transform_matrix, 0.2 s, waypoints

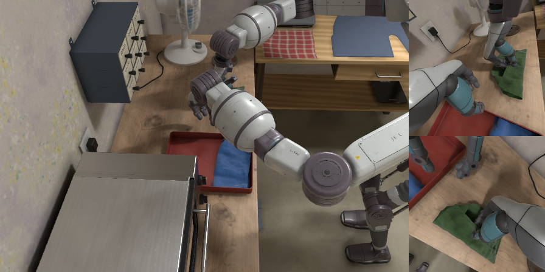R 739 -127 858, -53 -4 -85, 84 4 -53, 0, tips 21 48 154, 30 67 155, 6 68 155. L 813 30 907, -21 1 -98, -65 75 15, 45, tips 21 -26 153, 30 -91 155, 6 -91 155. Base. Camera 700 984 1855, 9 -67 -74, -100 -9 -4
right matrix: -0.056 0.845 -0.532 0.739 0.998 0.042 -0.039 -0.127 -0.011 -0.534 -0.846 0.858; gripper: 0.000; thumb: 0.021 0.048 0.154; index: 0.030 0.067 0.155; middle: 0.006 0.068 0.155
left matrix: -0.735 -0.646 -0.205 0.813 -0.662 0.749 0.014 0.030 0.145 0.146 -0.979 0.907; gripper: 0.045; thumb: 0.021 -0.026 0.153; index: 0.030 -0.091 0.155; middle: 0.006 -0.091 0.155
base: 0.000 0.000 0.000

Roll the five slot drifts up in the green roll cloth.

right matrix: -0.056 0.845 -0.532 0.741 0.998 0.042 -0.039 -0.127 -0.011 -0.533 -0.846 0.860; thumb: 0.021 0.054 0.154; index: 0.030 0.060 0.154; middle: 0.006 0.063 0.155
left matrix: -0.735 -0.646 -0.205 0.813 -0.662 0.749 0.014 0.030 0.145 0.146 -0.979 0.908
